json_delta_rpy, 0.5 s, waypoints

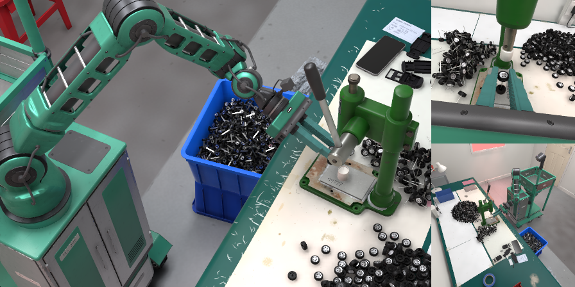R 897 341 858, 90 -9 -43, -9 -100 0, 20. Camera 1203 -606 2126, -36 52 -78, 88 48 -9

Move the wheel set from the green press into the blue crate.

{"arm": {"position": {"x": -156.1, "y": 83.3, "z": -3.2}, "rotation": {"roll": 0.7, "pitch": 10.3, "yaw": 4.6}, "grip": 0.08}}
